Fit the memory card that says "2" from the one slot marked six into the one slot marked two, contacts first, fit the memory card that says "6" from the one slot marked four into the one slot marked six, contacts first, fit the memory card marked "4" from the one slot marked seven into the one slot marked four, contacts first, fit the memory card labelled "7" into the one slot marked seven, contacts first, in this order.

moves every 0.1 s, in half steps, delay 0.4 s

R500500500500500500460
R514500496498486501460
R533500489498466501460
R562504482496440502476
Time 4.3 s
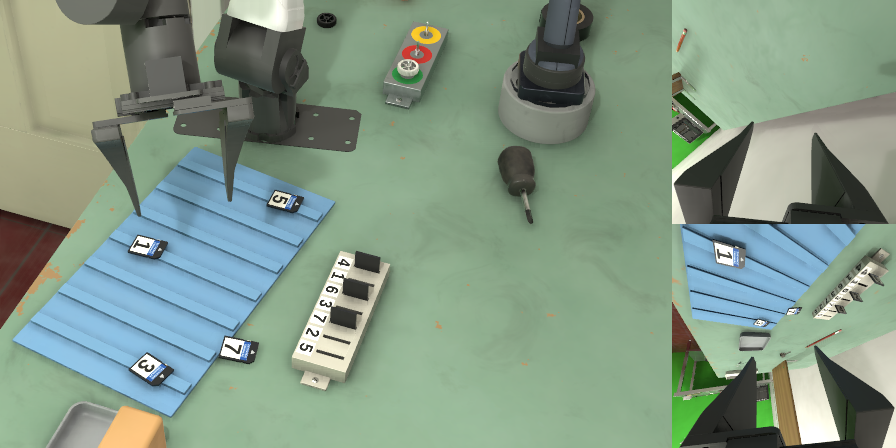C545 R474669422520576438597495525075 L616671410478580444589540523075

R596510478496416500500
R622514479493396499500
R640514484490386498500
R650516490487382495500
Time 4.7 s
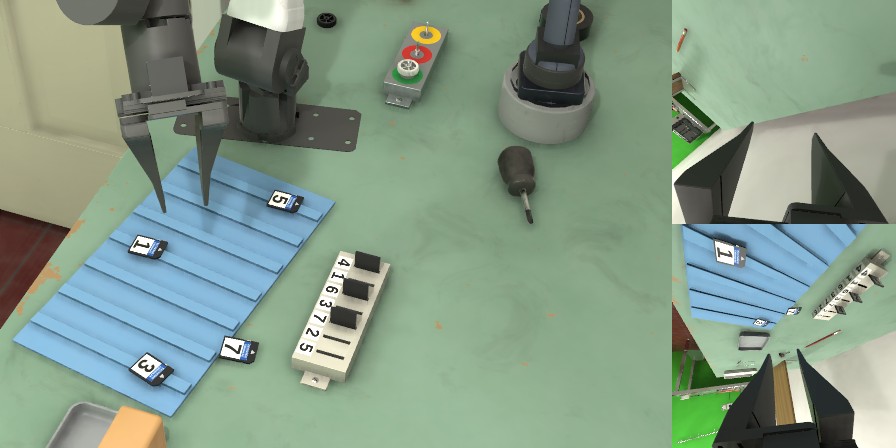C545 R475669422521576439596496529021 L616671410478580444589540522075

R654518495486384493500
R644526502485396492500
R622536507487412491500
R593542510490436492500
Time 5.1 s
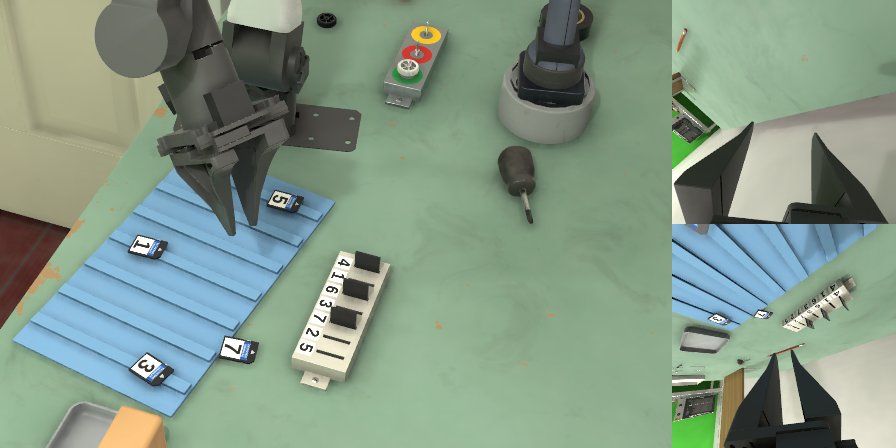C545 R489672419544576452577496564018 L616671410478580444589540522075

R560546510492458493500
R535546510496474495500
R518542511
R510532508501492497500
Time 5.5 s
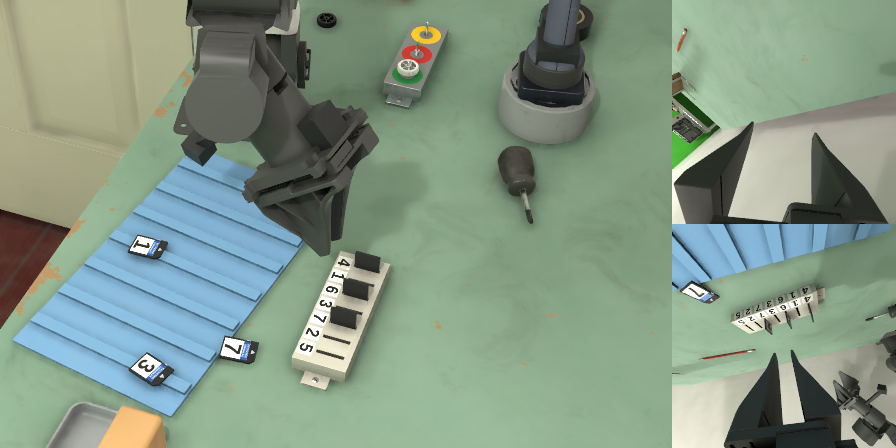C545 R508677420562574475541496591018 L616671410478580444589540522075

hold
hold
hold
hold
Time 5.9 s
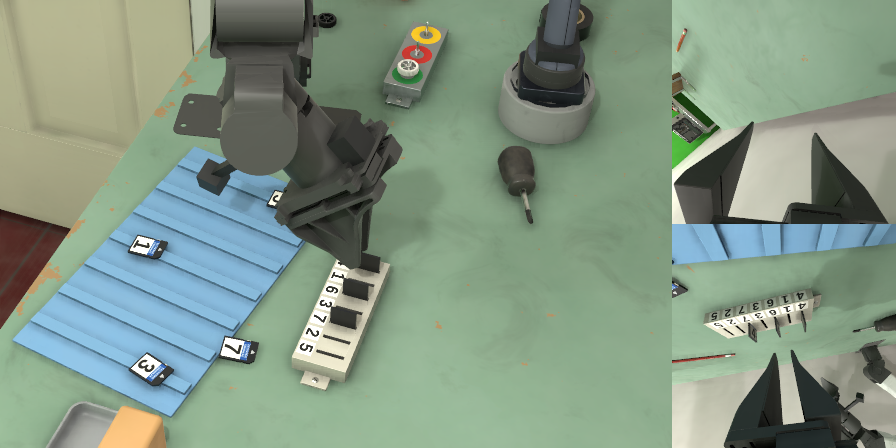C545 R513682422566573482529497596018 L616671410478580444589540522075

hold
hold
hold
R503514497497496495500
R499520487493498494500
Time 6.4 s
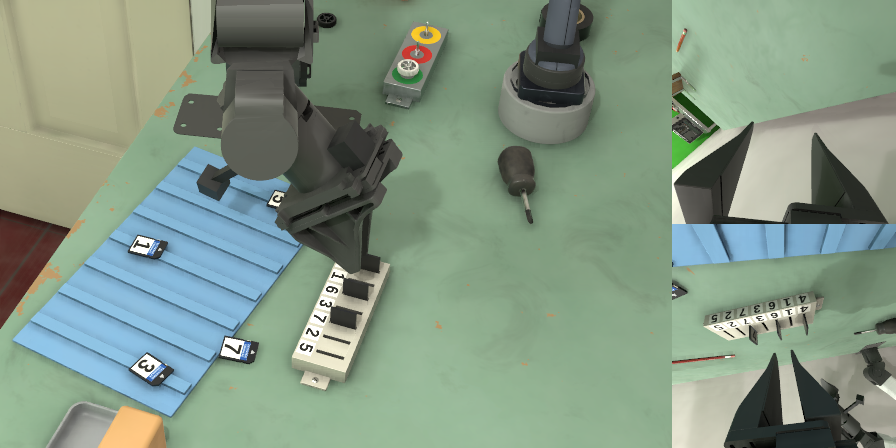C545 R513683421566573482529498596018 L616671410478580444589540522075

R499532487
R499544494495498494500
R500550500500498496500
R503550507
R503540507503498497500
R505530506
hold
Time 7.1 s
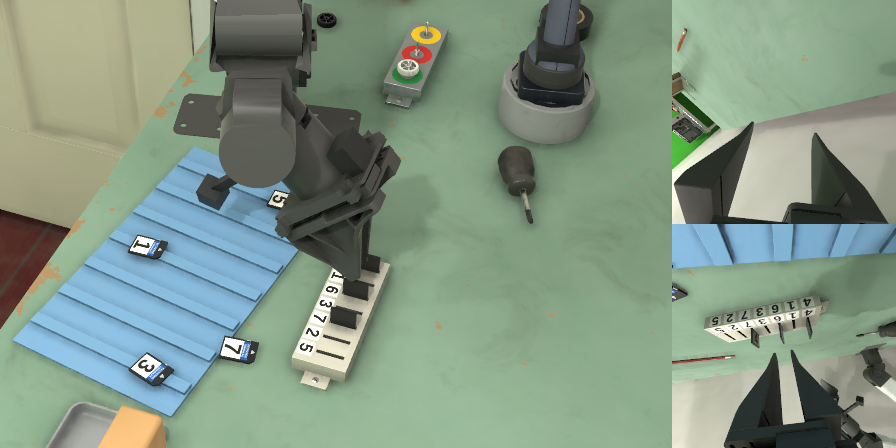C545 R512685420567572480529499596018 L616671410478580444589540522075

R504512500
hold
R503508503501498497482
hold
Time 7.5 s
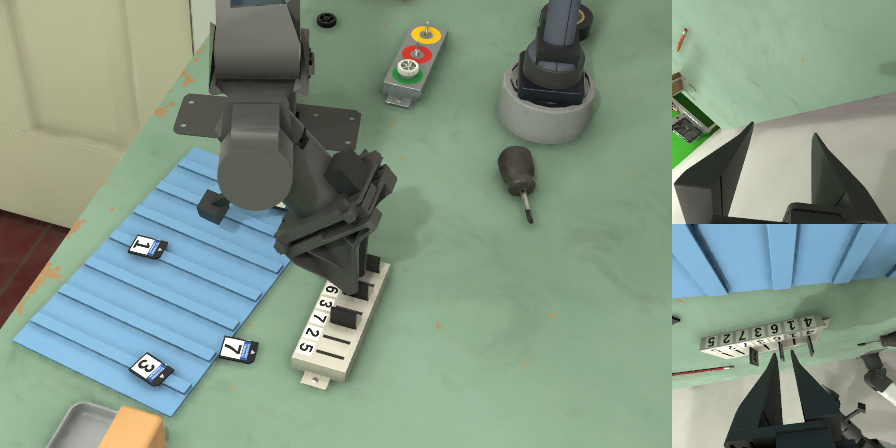C545 R512690422567572482529497596018 L616671410478580444589540522075

hold
hold
hold
hold
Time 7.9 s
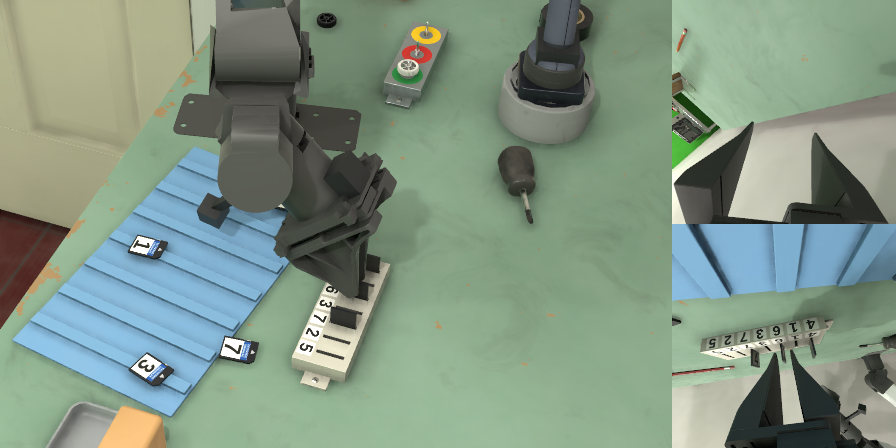C545 R512691421567572481529499596007 L616671410478580444589540522075

R504494509
R505478511504498498500
R504466514504500500500
R502454514505500502500
R501438513505498502500
R501430511
R500434496510496498500
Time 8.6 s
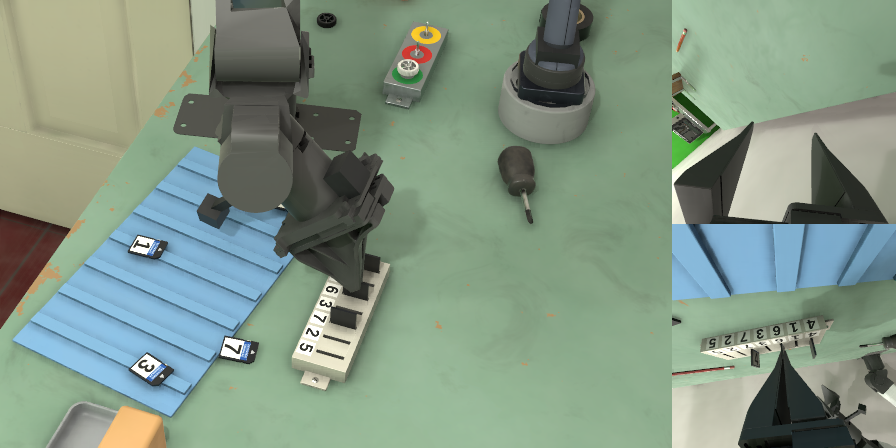C545 R512691421567572481529499596001 L616671410478580444589540522075

R496444473511496495500
R490460445512498492500
R485482421513498490500
R479504413509500491500
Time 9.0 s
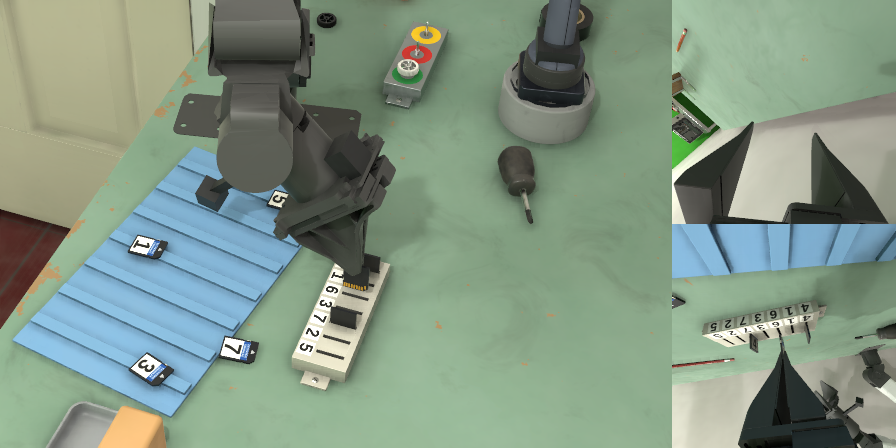C545 R512684421567572482528498596001 L616671410478580444589540522075

R482520418503500492500
R488536450504500494500
R496550486506498495500
R500548504506498495500
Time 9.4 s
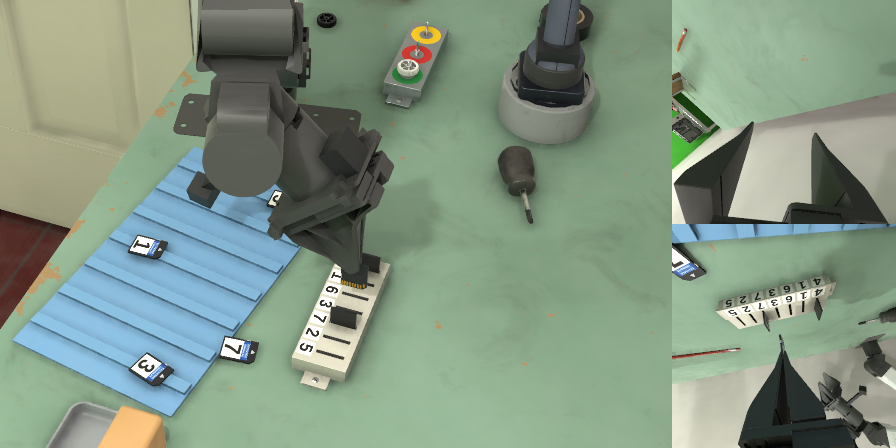C545 R511679414568572484529494596001 L616671410478580444589540522075

R502542508
R501534513505498496500
hold
hold
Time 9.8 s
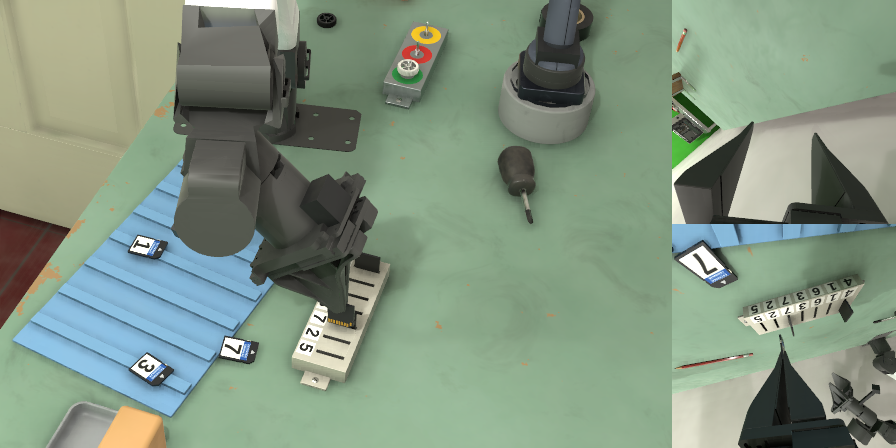C545 R509683408568572487529490595001 L616671410478580444589540522075

hold
hold
R501510502502500495500
hold
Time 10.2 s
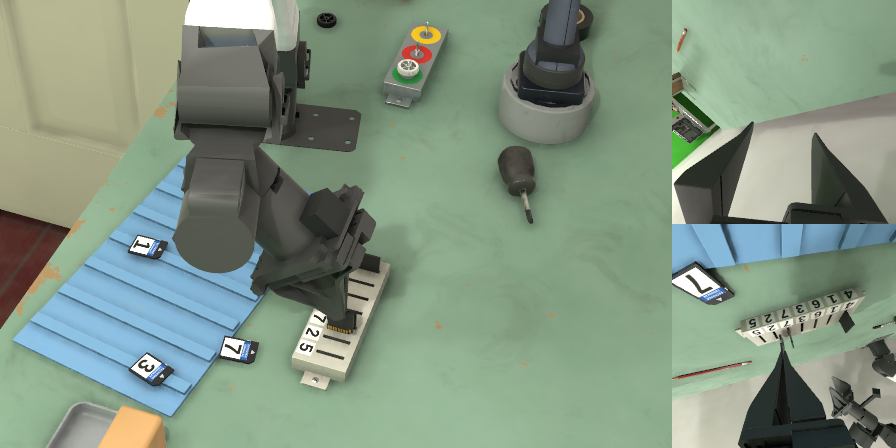C545 R509686409569572488529488595001 L616671410478580444589540522075

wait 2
R501512502
R501516502502500495500
R500518500
R498514490499500494500
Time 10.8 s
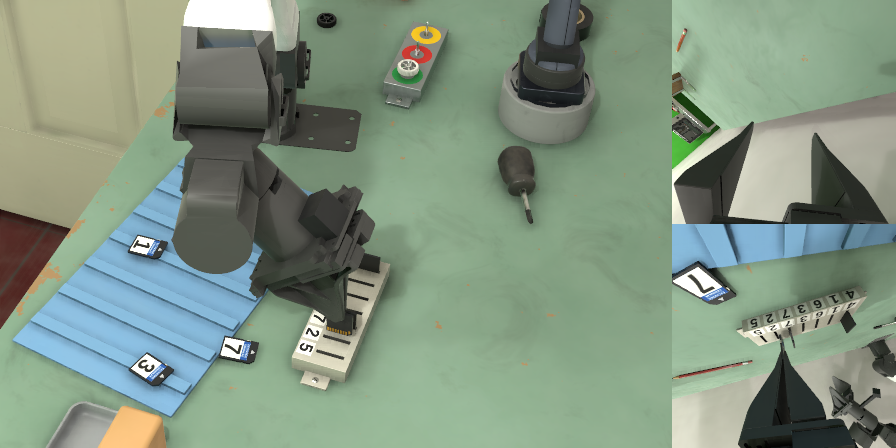C545 R509687409569572488529488595001 L616671410478580444589540522075

R498508481
R497504484
R497502484502500495500
R494502478501498497500
R490504474497498499500
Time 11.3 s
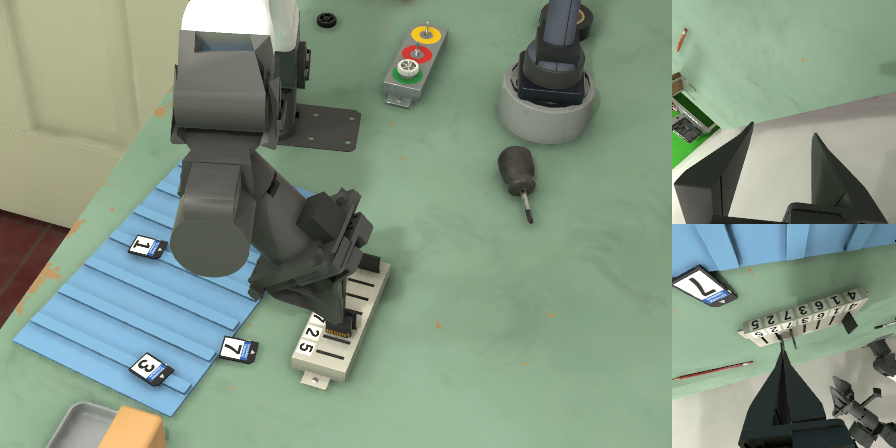C545 R508687408569571488529488595001 L616671410478580444589540522075

R482506475492500506500
R476508476484502512500
R477512484481502516500
R480520494480502518500
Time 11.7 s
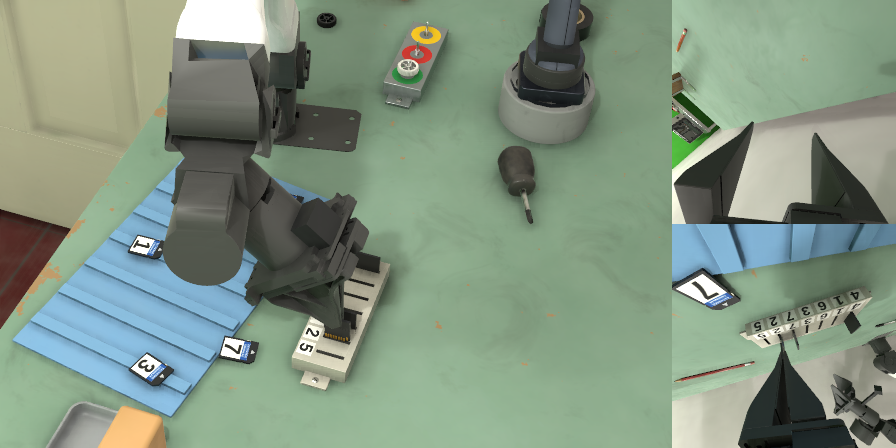C545 R508688407570570488529487595001 L616671410478580444589540522075

R481526507481502522500
R483528515484502523500
R490524516488500517500
R495518513492500510500
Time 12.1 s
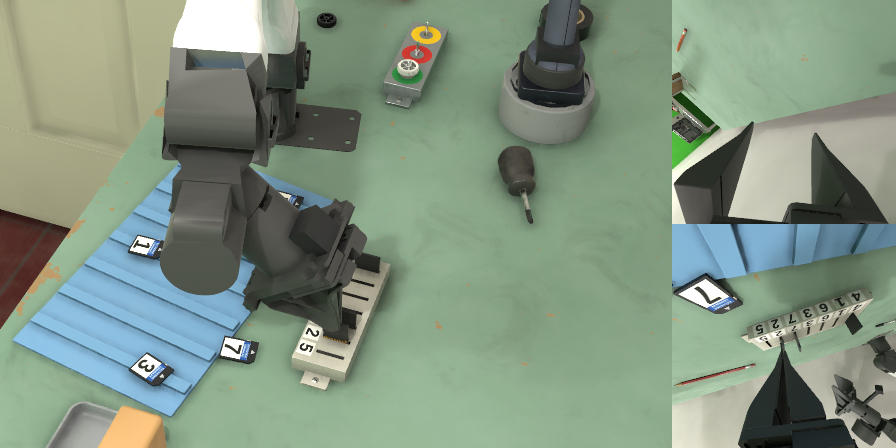C545 R508689407570570489529485594001 L616671410478580444589540522075

R500508509494500505500
R503500505495500503500
R502500504
R502500504
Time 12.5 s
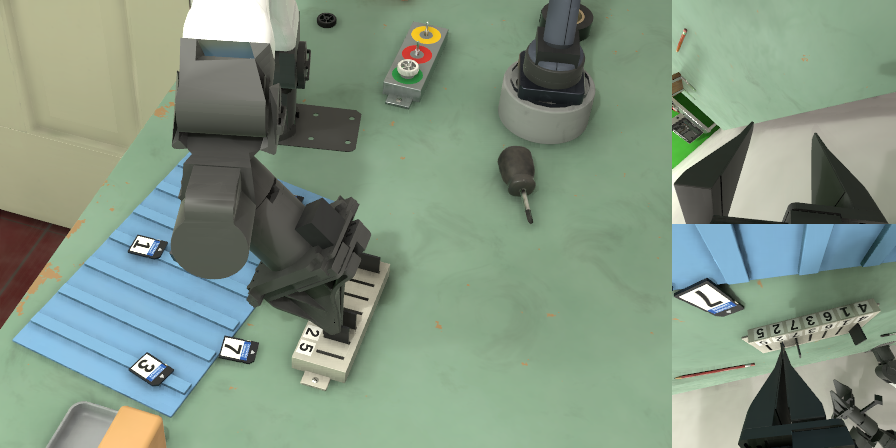C545 R508690408568572484529494596001 L616671410478580444589540522075

hold
hold
R500500504499502503513
hold
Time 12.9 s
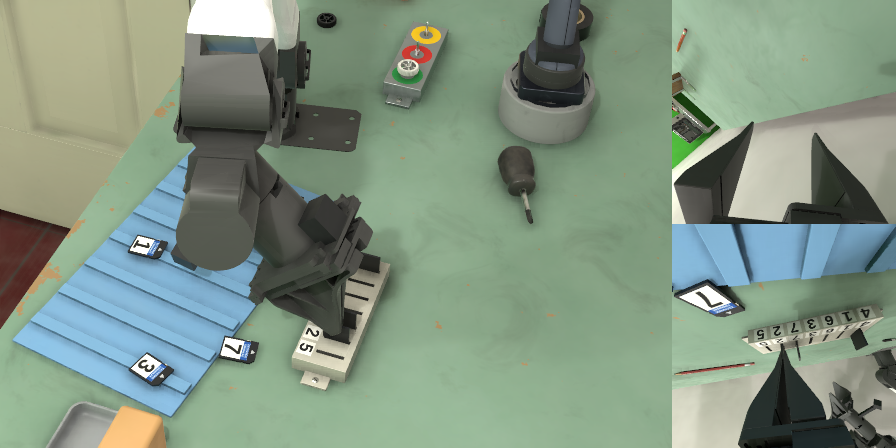C545 R508691408568571482528497596001 L616671410478580444589540522075

hold
hold
R500492504501500502500
R499478507503500501500
R500462509
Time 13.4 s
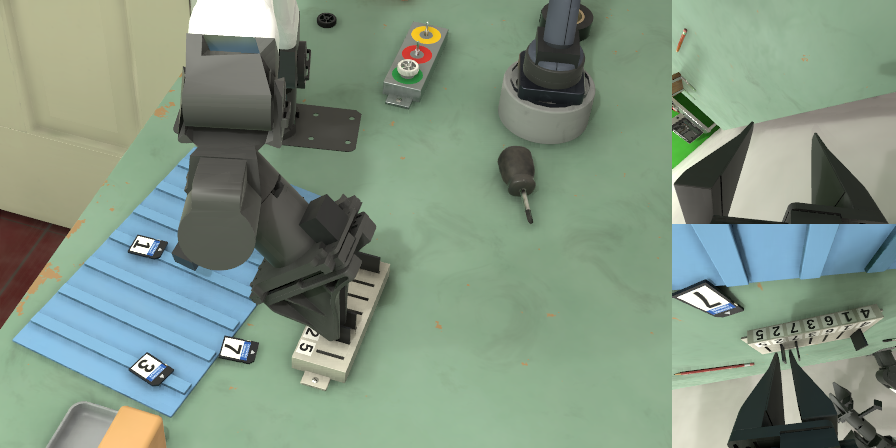C545 R509691408568571482528497596014 L616671410478580444589540522075

R499446507
R501436513499502503500
R506440528499504503500
R514454549499504503500
R521470570499504503500
